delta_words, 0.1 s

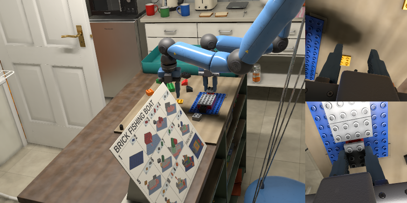R 187 734 1475, 0 100 0, -93 0 36, 31. L 5 707 1399, 0 100 0, -98 0 22, 46. Base. Camera 1657, -5 46 88, 99 11 0

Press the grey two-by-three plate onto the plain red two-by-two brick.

R right 0 tipaway 0 close 31 L right 0 B500500500
